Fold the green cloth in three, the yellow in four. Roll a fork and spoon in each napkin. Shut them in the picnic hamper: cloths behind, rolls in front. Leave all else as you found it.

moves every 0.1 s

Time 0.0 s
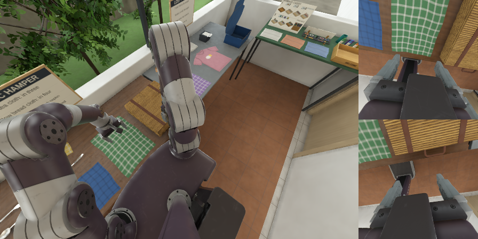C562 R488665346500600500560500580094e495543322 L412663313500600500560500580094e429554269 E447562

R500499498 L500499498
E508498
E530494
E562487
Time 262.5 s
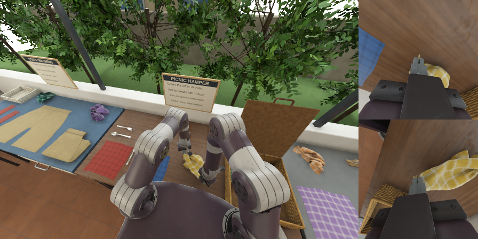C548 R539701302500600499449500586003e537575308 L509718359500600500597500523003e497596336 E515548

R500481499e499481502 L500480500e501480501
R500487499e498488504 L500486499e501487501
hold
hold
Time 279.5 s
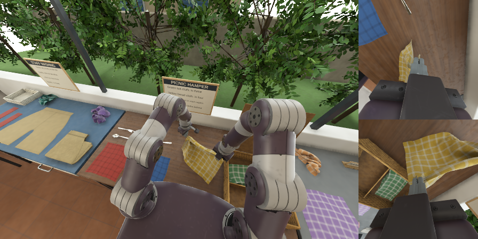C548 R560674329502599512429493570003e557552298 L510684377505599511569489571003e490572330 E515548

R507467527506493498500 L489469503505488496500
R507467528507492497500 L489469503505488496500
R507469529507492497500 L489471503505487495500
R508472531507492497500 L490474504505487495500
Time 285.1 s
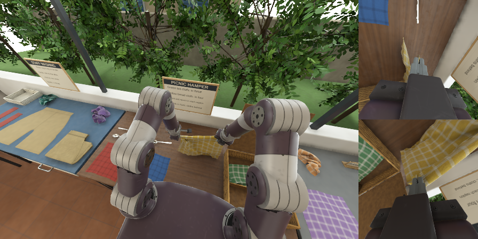C548 R565667353504593536415484550003e559553299 L497681370512594533523465591003e482562325 E515548

R494518477496500500500 L494519476496500501500
R494520476496500500500 L493520476496500501500
R494522475496500500500 L493521476496500501500
R494523476496500500500 L494523476496500501500
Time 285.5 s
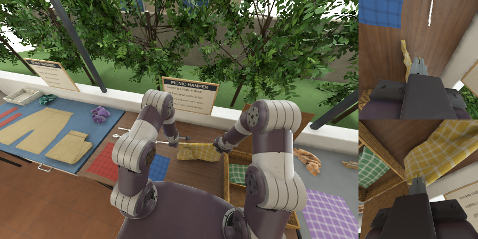C548 R562676343503595530415487551003e558556302 L495689360510595528524470592003e483567327 E515548

R494524475496500500500 L494524476496500501500
R494524476496500501500 L494523477497500501500
R494525475496500501500 L493523476497500501500
R495525475496500501500 L493523477496500501500
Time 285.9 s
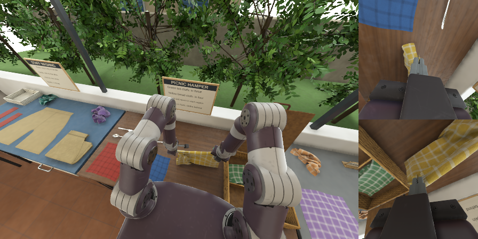C548 R560686333502597525415489551003e557563307 L492700350509597524524475594003e485574330 E515548

R495524475497500500500 L494522477496500501500
R494523476497500500500 L494521478496500502500
R494523476496500500500 L494520478497500502500
R494523475496500501500 L494521478496500501500
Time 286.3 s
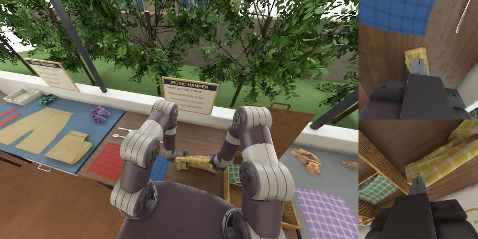C548 R557697323502598519415491552003e556571312 L490709341507598518525481595003e487583332 E515548

R494523475496500501500 L494521478496500501500
R494523475496500500500 L494520478496499501500
R494523475496500500500 L494519479497500501500
R494522475496500500500 L494519479496500502500
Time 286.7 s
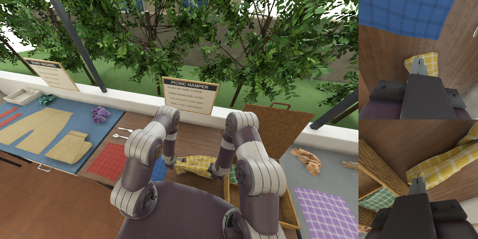C548 R554707313501599514415493552003e554582317 L487718333505599513525486596003e488592334 E515548

R494522476496500500500 L495518480496500502500
R495522477497500500500 L495517481496500501500
R495521478497500500500 L495515482497500501500
R495520479497500500500 L495513484497500501500
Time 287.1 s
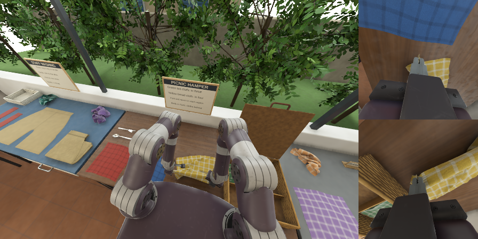C548 R552716304501600509415496553003e551594320 L485726325503600507525492596003e490600335 E515548

R495519480497500500500 L496512485497500501500
R495518481497500500500 L496512486498500501500
R496518482 L497511487498500501500
R496518482498500500500 L497510488498500501500
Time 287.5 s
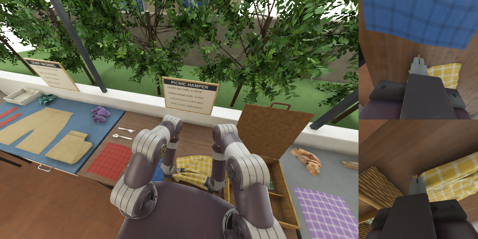C548 R550725296501600504415498553003e547604321 L484731319501600504525496597003e491606335 E515548

R496517483498500500500 L497509489498500501500
R496516484498500500500 L497508489498500501500
R497512488498500500500 L497506491498500501500
R498508491 L498503494
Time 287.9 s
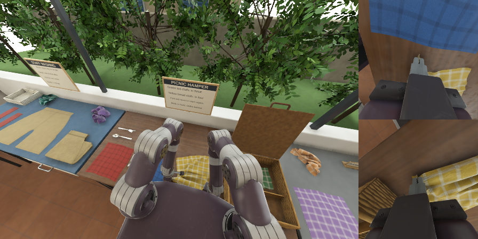C548 R549732290501600501415500553003e544613320 L483735315500600501526499597003e492611334 E515548

R499504495 L499501497499500500500
L500500498
hold
hold
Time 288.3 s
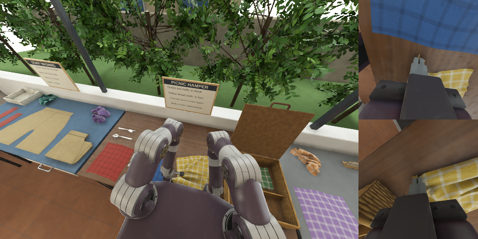C548 R548733289500600501415500553003e543615320 L482735315500600500526500597003e492611334 E515548

R500504499
R500508498
R500509498
R501506498500500500509
